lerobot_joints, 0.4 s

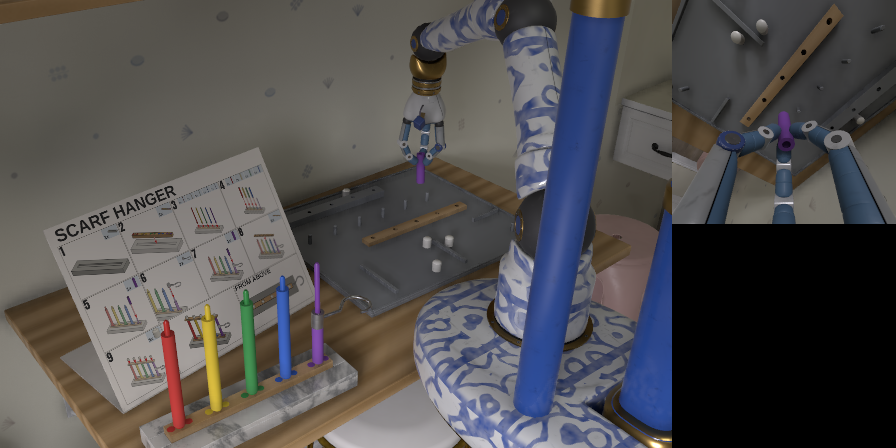R joints 36 43 21 77 -16 63 -23, 572 -212 147, 1 0 -100, 98 19 1, 12, tips 0 -12 146, 13 8 147, -12 7 146. Torso joints 587. Base. Camera -531 822 834, 70 -51 -49, -59 -81 0
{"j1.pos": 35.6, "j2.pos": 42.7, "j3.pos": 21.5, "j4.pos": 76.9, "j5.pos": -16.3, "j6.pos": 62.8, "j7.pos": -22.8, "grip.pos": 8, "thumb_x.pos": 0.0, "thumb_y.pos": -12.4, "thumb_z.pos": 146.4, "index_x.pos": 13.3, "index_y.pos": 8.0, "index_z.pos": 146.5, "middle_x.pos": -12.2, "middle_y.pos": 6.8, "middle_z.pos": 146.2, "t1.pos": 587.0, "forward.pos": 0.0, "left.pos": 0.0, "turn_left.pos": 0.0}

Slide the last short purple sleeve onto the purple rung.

{"j1.pos": 35.2, "j2.pos": 27.9, "j3.pos": 25.8, "j4.pos": 95.6, "j5.pos": -13.6, "j6.pos": 59.4, "j7.pos": -24.1, "grip.pos": 0, "thumb_x.pos": 0.0, "thumb_y.pos": -3.5, "thumb_z.pos": 142.1, "index_x.pos": 2.7, "index_y.pos": 1.1, "index_z.pos": 141.1, "middle_x.pos": -2.2, "middle_y.pos": 1.2, "middle_z.pos": 141.1, "t1.pos": 587.0, "forward.pos": 0.0, "left.pos": 0.1, "turn_left.pos": 0.0}
